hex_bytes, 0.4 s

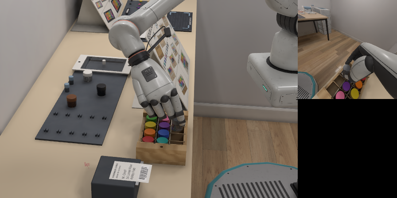R 104 751 1244, 42 90 8, 26 -3 -97, 14, tips 22 42 176, 22 90 178, 10 64 89, -15 61 79, -31 60 72. Base. Camera 859, 1 49 87, 100 -2 0

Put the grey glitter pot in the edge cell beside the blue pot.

7EE7FF825800800800FFF800800800800800800800800800800800800800800800800800800
